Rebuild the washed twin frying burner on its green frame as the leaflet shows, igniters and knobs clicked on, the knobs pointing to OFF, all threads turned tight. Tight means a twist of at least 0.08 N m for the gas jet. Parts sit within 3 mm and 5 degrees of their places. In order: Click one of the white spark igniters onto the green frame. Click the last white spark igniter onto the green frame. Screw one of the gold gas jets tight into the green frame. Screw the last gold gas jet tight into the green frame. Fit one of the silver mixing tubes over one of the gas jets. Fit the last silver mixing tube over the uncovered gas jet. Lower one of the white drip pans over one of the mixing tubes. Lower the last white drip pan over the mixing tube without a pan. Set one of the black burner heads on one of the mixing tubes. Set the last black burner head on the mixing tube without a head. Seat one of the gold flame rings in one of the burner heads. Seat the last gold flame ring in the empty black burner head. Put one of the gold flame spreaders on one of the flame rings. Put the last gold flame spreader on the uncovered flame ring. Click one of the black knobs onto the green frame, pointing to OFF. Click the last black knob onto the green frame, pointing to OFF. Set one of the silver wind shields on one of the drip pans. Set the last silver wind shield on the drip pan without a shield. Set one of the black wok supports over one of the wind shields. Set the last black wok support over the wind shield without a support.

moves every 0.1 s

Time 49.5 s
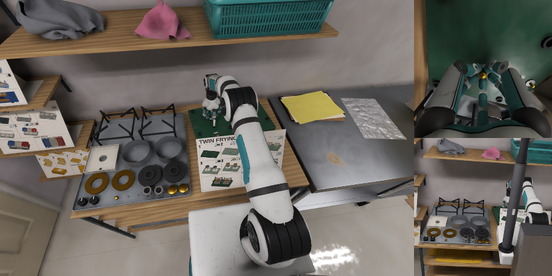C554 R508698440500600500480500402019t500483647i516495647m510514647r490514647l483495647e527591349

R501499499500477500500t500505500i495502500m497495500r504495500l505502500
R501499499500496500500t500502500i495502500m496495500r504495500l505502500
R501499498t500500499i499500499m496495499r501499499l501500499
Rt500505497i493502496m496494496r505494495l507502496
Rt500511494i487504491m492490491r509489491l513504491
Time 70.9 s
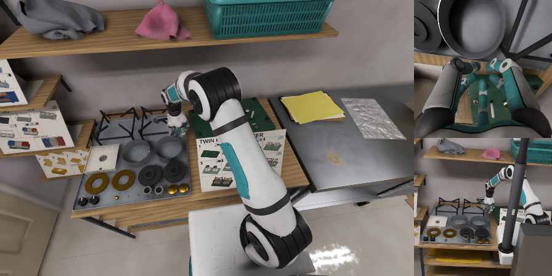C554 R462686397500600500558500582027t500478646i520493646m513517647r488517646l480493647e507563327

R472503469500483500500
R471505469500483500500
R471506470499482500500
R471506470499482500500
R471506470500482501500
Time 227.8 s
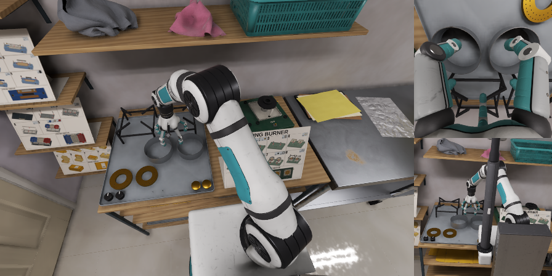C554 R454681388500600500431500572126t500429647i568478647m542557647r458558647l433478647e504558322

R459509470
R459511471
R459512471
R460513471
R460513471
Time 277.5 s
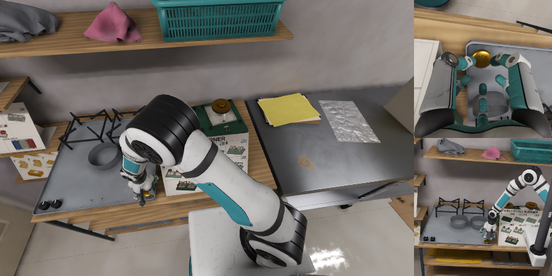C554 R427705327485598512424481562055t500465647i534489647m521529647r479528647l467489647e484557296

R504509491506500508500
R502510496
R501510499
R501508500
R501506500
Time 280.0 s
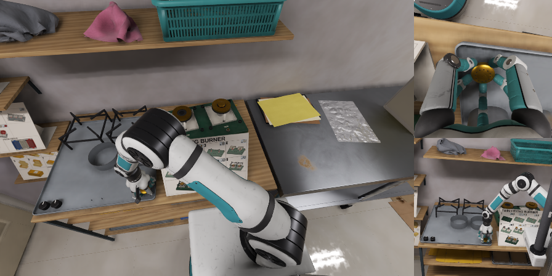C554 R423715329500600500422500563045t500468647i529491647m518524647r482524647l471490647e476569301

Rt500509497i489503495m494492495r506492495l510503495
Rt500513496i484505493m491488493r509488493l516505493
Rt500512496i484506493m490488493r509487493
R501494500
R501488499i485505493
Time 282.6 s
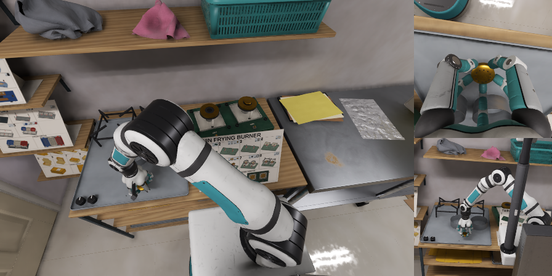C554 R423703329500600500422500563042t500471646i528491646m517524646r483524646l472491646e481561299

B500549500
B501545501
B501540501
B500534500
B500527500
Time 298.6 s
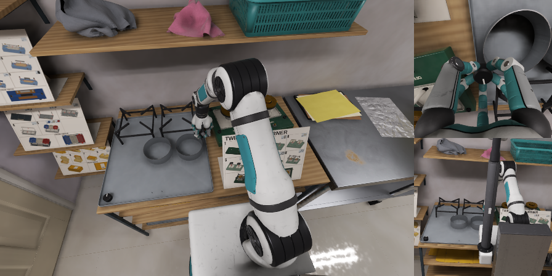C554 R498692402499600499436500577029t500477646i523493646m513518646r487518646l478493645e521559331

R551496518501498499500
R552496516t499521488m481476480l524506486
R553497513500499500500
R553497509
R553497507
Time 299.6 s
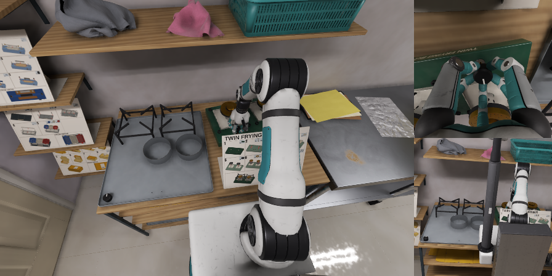C554 R546694410499600500433500574029t500477646i523493646m513518646r487518646l478493645e544561336

R506511499
R502506499
hold
hold
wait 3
R500500498
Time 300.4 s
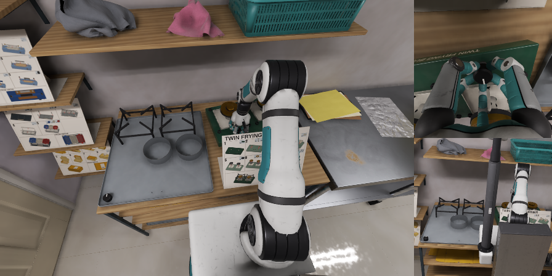C554 R547697410500600500433500574029t500477646i523492646m513518646r487518646l478493645e545562337

R500502498
R500503499
R500503499t499522488m481475480l523505488
R501504499
R501504499t499522488
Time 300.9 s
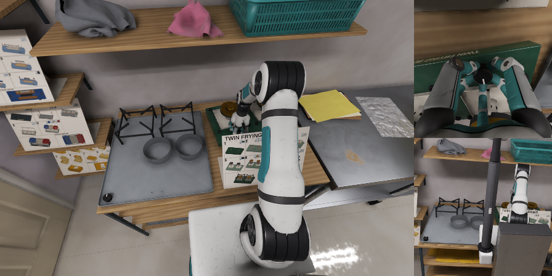C554 R547699410500600500433500574029t500477646i523492646m513518646r487518646l478493646e545563338

R500504499499500500500t499522487
R500504499
R501504498
R501504498
R500504498
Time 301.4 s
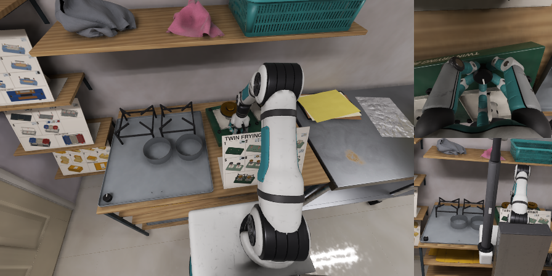C554 R547702410500600499433500574029t500477646i523492646m513518646r487518646l478493646e545565339

R500504498t499522487m481475479
R500506498t499522487
R500508498t499522487r520480483
R500510498t499522488
R500510498500500500500t500520489i473509483m483476482r518477482l526509483
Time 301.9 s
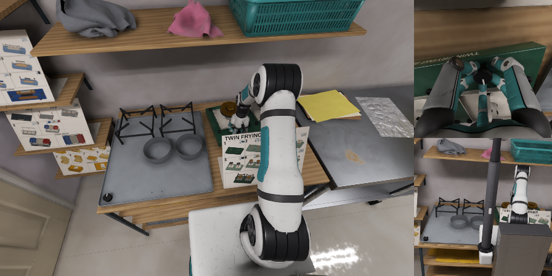C554 R547702411500600500433500574029t500477646i523492645m513518645r486518646l478493646e545566341

hold
hold
R500503498
R500498498
R500497498
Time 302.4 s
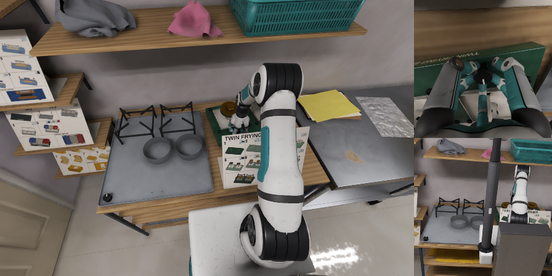C554 R547702410500600499433500574029t500477646i523493645m513518646r486517646l478493645e545566339

hold
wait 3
R500497498t500511495i485505493m491487492r510487492l514504493
Rt500499500i499500500m500499500r500499500l501500500
Ri501500500m501500500r500501500l499500500
R500497498
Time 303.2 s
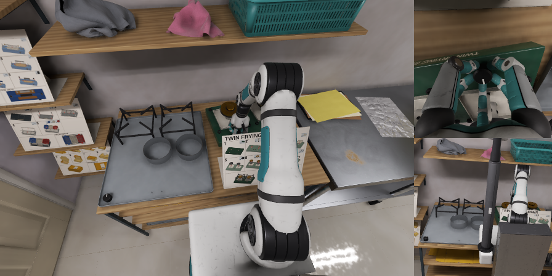C554 R547702410500600500433500574034t500475647i525493646m514520647r484520647l475493646e545565339

Rt500500499i500500499m500500499r500500499l500500499
Rt500500499i501500499m500500499r500500499l500500499
Rt500497499i503499499m502502499r499502499l498499499
Rt500497500i503499500
R500497499t500497500i502499500l498499499
R500490499t500499500i500500501l499499500
R499481500t500498500i501499500m502502500r498502500l498499500
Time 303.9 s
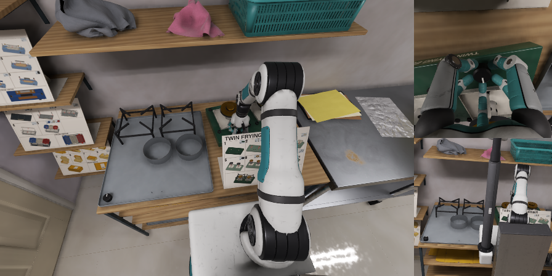C554 R547700410500600500433500574040t500471646i527492645m516522646r483522646l473492645e545564338

R494474500i502499501m502503501r498503501l498499501
R487472500t500498501m502503501
R472478500500501500500i502499501
R457485500m501501500
R449491499500501500500r500501500l499499500
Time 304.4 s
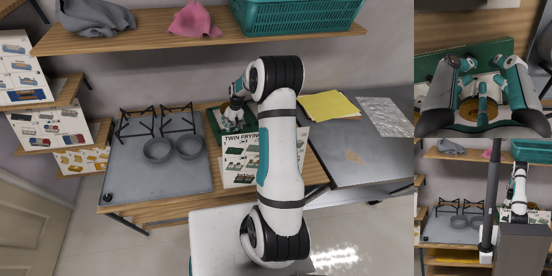C554 R534688410500600500434500575046t500469647i529491646m518525647r481524647l471491646e539558334

R448495496500502500500
R449497493
R449497491500501501500
R450497488500501501500
R451497485500501501500
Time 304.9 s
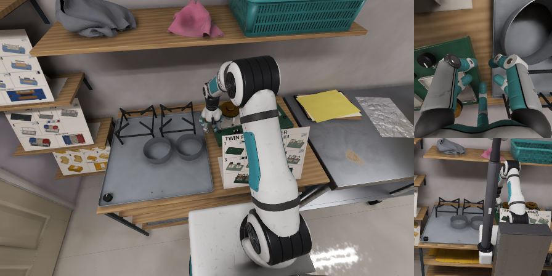C554 R505686407501600500436500577047t500469647i529490647m518525646r481525647l470490646e526558331

R451497483500502501500
R452498481
R453499478500501500500
R454500476500501500500
R454502474500502501500
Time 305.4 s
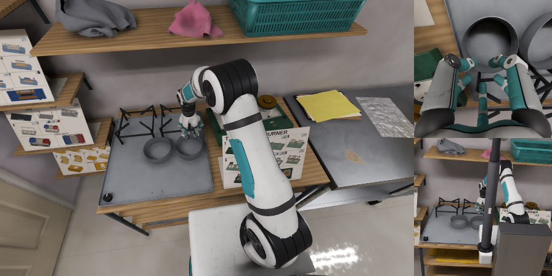C554 R478686396501600500438500579047t500469647i529490647m518525646r481525647l470490646e513557326

R456505473
R457506472500501501500
R457506471500501501500
R458506469500501500500
R459506468500502500500
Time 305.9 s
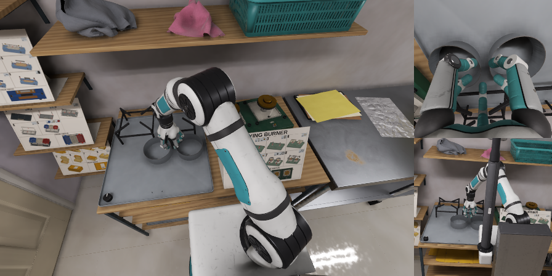C554 R453689381501600500440500580047t500469647i529490647m518525646r481525647l470490646e501559320

R460506468
R460506468500501501500
R460506467500501501500
R461506466499502501500
R461506466
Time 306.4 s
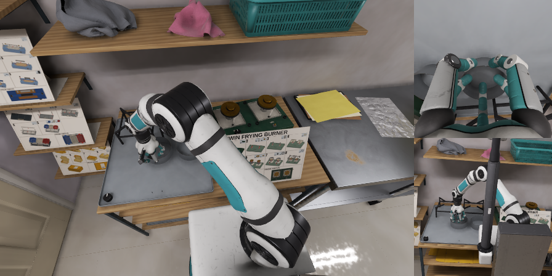C554 R430693363500600500443500582047t500469647i529490647m518525646r481525647l470490646e489563313

R461506466500501501500
R461506466
R461506466500502500500
R460506466
R460506467500501501500
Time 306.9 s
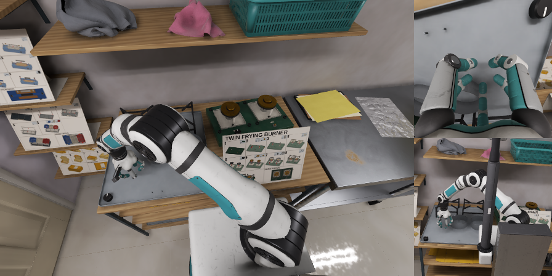C554 R407698344501600500445500584047t500469647i529490647m518525646r481525647l470490646e477572304

R460506468500501501500
R460506469500501501500
R462506471500501501500
R466505475500502501500
R474503480
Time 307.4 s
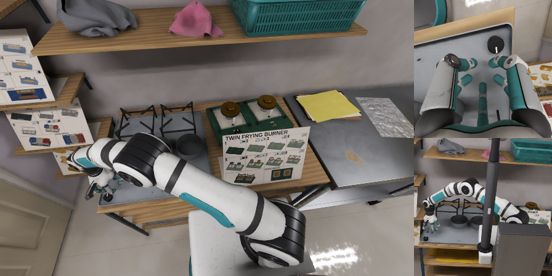C554 R385701329501600500448500585047t500469647i529490647m518525646r481525647l470490646e466585297

R482502486
R491500493
hold
hold
hold
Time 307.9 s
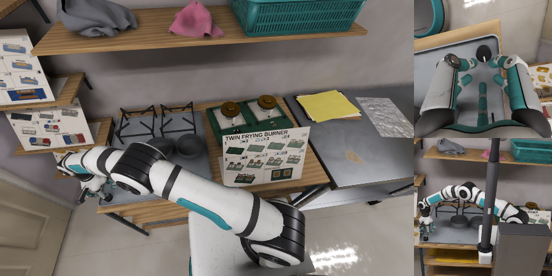C554 R380702325500600500448500585047t500469647i529490647m518525646r481525647l470490646e464589295

R501507492
R500515485
R500519486
R501519492
R502516496
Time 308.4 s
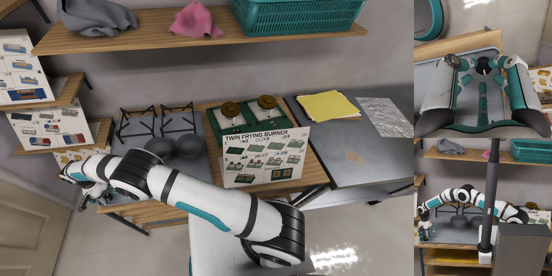C554 R379710320500600500448500585047t500469647i529490647m518525646r481525647l470490646e462594293

R501512498t500502500i499500500m499499500r501499500l501501500
R501508499t500505500i495501500m498496500r503496500l504502500
R502505499t500505500
R501501500t500505500i495502500m497496500r503496500l504501500
Rt500505500i495502500m497496500r503496500l504501500
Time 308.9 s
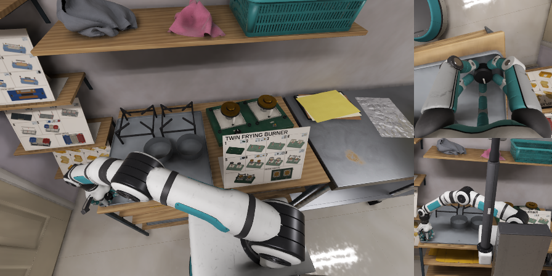C554 R379715320500600500448500585038t500474647i525491647m516522646r484522647l474492646e462597293

R502499499t500505500i495502500r503496500l504501500
Rt500501500i499500500m497496500r501499500l504501500
Rt500504498i494502497m497495498r504495497l504501498
Rt500512493i483505491m490486491r511485490l515505492
R501498499t500520489i474509484m484478484r517477484l524508485
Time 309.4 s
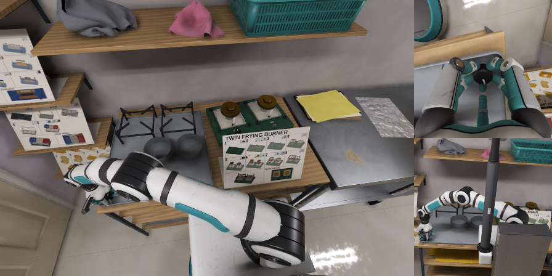C554 R380715320500600500448500585031t500477646i522493646m514519646r486519646l477492646e462597293

R501491500t500516492i478507488m487482488r514481488l520507489
R502483500i480507489m488484490r513483489l519506490
R506477502i480506489l519505490
R513474505m487485489
R526476512
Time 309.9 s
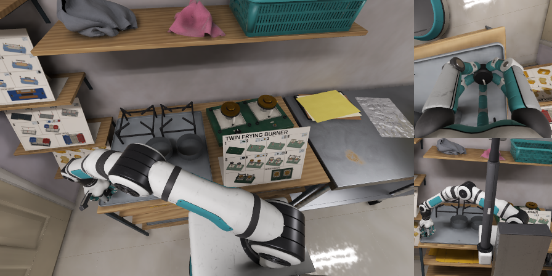C554 R383705322500600500448500585030t500478646i522493646m514519646r486519646l477493645e464588294

R539482519
R546486523499499499500
R547488525
R547489526500499500500t500516491i477507487m486482487r514480487l522506488
R547490527t500518490i474508485m484480485r516478485l524507486
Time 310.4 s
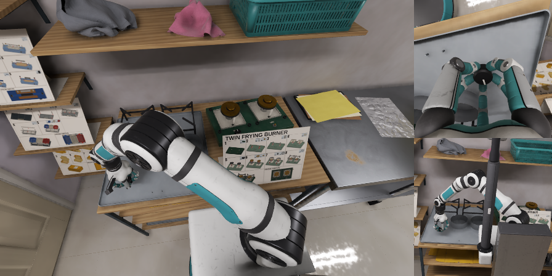C554 R408698336499600500446500584030t500478646i522493646m514518646r486519646l477493645e476569300

R546490528t500517491i476507486m485482486r515480486l522506487
R545490529501499499500t500514493i480506489m487485490r513483489l519505490
R545489529t500515492i479506488m487484488r513482488l520505489
R545489530t500514493i480505489m487485490r513483489l519505490
R545490530500499499500
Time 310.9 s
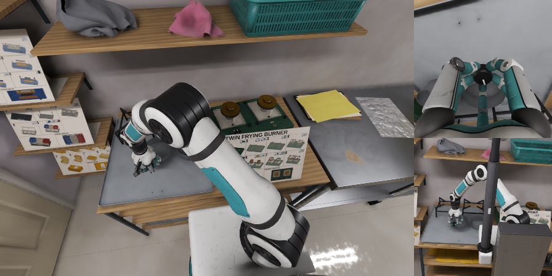C554 R433693352500600500445500584030t500478646i522493646m514519646r486519646l477493645e489559307

R545490530
R545490530t500517491i477506487m486482487r514481487l522506488
R544489531500499500500t500515492i480505489m487485489r513483489l519505490
R544489531
R544490530
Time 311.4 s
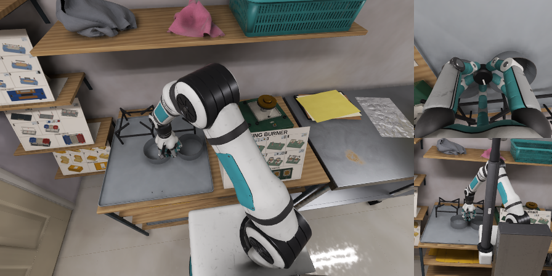C554 R457688370500600499444500583030t500478646i522493646m514519646r486519646l477493645e502553314

R544490530
R545489530501499499500t500517491i477506487m486482487r514481487l522506488
R545490530t500515493i480505489m487485490r513483489l519505490
R545490530t500517491i477506487m486483487r514481487l522506488
R545490530500499500500t500516492i478505488m486484488r514482488l521505489
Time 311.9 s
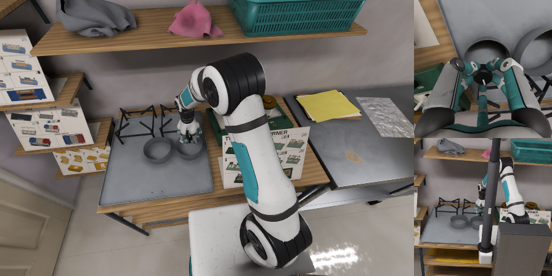C554 R482683387500600500443500582030t500478646i522493646m514519646r486519646l477493645e515551320

R545490528t500514492i480505489m487485489r513483489l519505490
R546490527
R546489528
R547490527500499499500
R548491526
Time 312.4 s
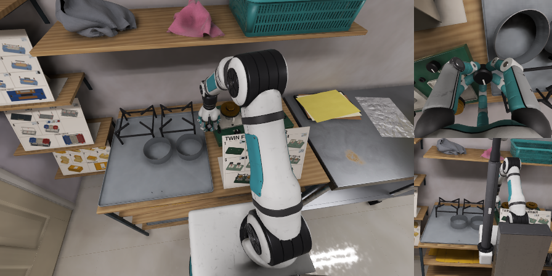C554 R507678403500600499442501581030t500478646i522493646m514519646r486519646l477492645e526551325

R549493524501499500500
R549495523
R550497522
R550498521500499499500
R551499519
